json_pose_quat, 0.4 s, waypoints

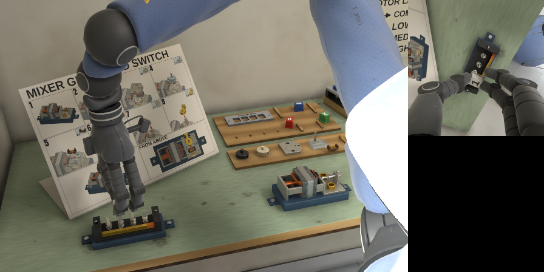R 602 -330 88, -2 2 -100, -78 62 3, 20, tips 0 -21 177, 15 26 178, -15 17 179. Base. Camera 184 333 662, 29 -82 -50, -95 -31 -5
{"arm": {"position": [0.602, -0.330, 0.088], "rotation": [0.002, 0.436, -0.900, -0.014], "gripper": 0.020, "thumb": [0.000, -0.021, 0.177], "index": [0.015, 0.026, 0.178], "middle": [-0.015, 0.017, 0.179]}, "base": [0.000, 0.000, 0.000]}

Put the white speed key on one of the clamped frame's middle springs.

{"arm": {"position": [0.602, -0.330, 0.083], "rotation": [0.003, 0.435, -0.900, -0.019], "gripper": 0.005, "thumb": [0.000, -0.011, 0.173], "index": [0.015, 0.027, 0.178], "middle": [-0.015, 0.004, 0.174]}}
